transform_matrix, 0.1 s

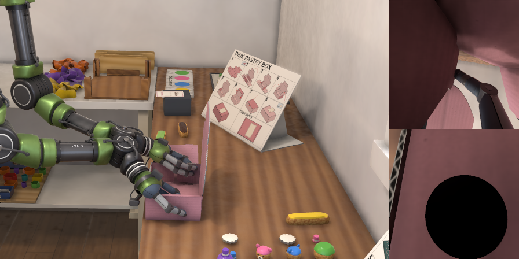R 584 -165 890, 79 -11 -60, 10 99 -5, 6, tips 0 -15 144, 12 8 144, -12 8 144. L 615 54 913, 88 -30 -36, 29 95 -9, 0, tips 0 7 144, 12 -7 146, -12 -7 147. Base. Camera 555 -1640 1690, 4 93 -36, 100 -3 3
right matrix: -0.603 0.096 0.792 0.584 0.020 0.994 -0.106 -0.165 -0.797 -0.048 -0.601 0.890; gripper: 0.006; thumb: 0.000 -0.015 0.144; index: 0.012 0.008 0.144; middle: -0.012 0.008 0.144
left matrix: -0.370 0.286 0.884 0.615 0.022 0.954 -0.299 0.054 -0.929 -0.092 -0.360 0.913; gripper: 0.000; thumb: 0.000 0.007 0.144; index: 0.012 -0.007 0.146; middle: -0.012 -0.007 0.147
base: 0.000 0.000 0.000

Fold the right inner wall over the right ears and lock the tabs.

right matrix: -0.629 0.043 0.776 0.583 0.012 0.999 -0.045 -0.166 -0.777 -0.019 -0.629 0.891; gripper: 0.000; thumb: 0.000 -0.007 0.141; index: 0.012 0.010 0.145; middle: -0.012 0.007 0.143
left matrix: -0.340 0.281 0.897 0.617 0.022 0.956 -0.291 0.056 -0.940 -0.080 -0.331 0.909; gripper: 0.001; thumb: 0.000 -0.011 0.135; index: 0.012 0.009 0.138; middle: -0.012 0.013 0.136
